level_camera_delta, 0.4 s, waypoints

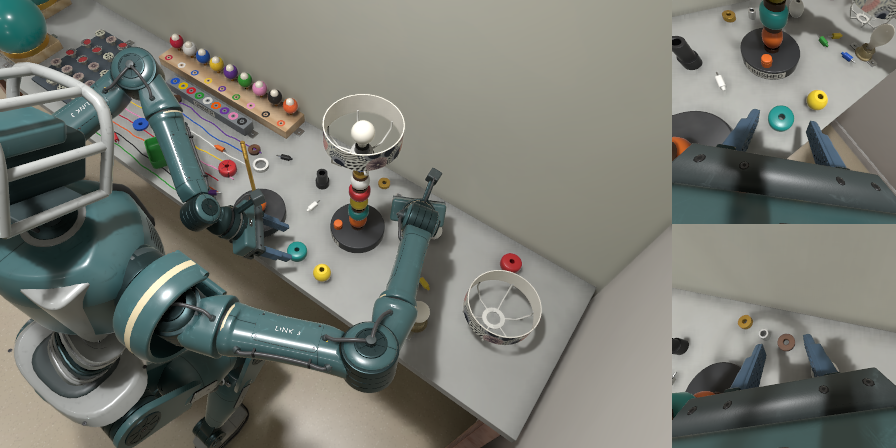R 179 958 649, 12 71 69, 99 0 -16, 53. L -120 960 549, 70 71 9, 13 0 -99, 66. Base. Camera 1026, 0 85 53, 100 1 0

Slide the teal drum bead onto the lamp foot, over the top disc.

R500504502500500500500 L511515502
